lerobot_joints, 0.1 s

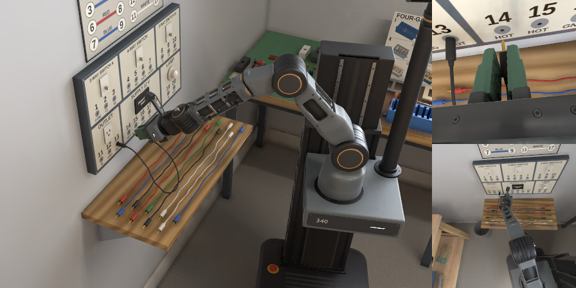R joints 86 34 92 -96 17 -72, 53 -648 175, -23 -81 -54, -96 28 -1, 11. Torso joints 466. Base. Camera 1388 -236 1213, -78 -10 -62, -15 99 3
{"j1.pos": 85.9, "j2.pos": 34.2, "j3.pos": 92.4, "j4.pos": -96.4, "j5.pos": 16.6, "j6.pos": -71.6, "grip.pos": 12, "t1.pos": 465.8, "forward.pos": 0.0, "left.pos": 0.0, "turn_left.pos": 0.0}

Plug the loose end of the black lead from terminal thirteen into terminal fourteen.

{"j1.pos": 86.1, "j2.pos": 35.2, "j3.pos": 90.7, "j4.pos": -94.1, "j5.pos": 16.7, "j6.pos": -74.1, "grip.pos": 0, "t1.pos": 465.8, "forward.pos": 0.0, "left.pos": 0.0, "turn_left.pos": 0.0}
